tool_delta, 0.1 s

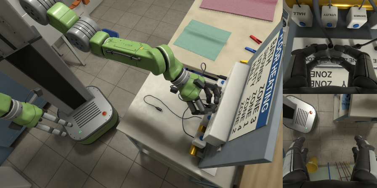R -396 542 175, 17 98 6, 89 -13 -44, 126, tips 18 -74 147, 18 74 147, -18 74 147, -18 -74 147. L 196 520 205, 71 58 -40, 48 0 88, 14, tips 18 16 131, 18 -14 132, -18 -9 130, -18 9 129. Camera 748, -9 89 46, 99 10 0

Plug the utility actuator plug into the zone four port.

R500500500 L500500500500500500512t501504499i500492499m500490500r500510501
